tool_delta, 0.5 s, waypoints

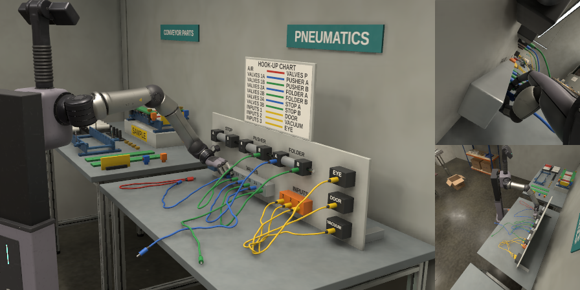R 55 586 1927, 52 84 -15, 42 -41 -81, 3, tips 12 30 89, 14 55 94, 6 37 53, -8 36 47. Base. Camera 1488, 0 23 97, 100 -1 0

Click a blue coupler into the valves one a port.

R483503483500500499513t502489502i500506498m500500505r500499505 B500500500
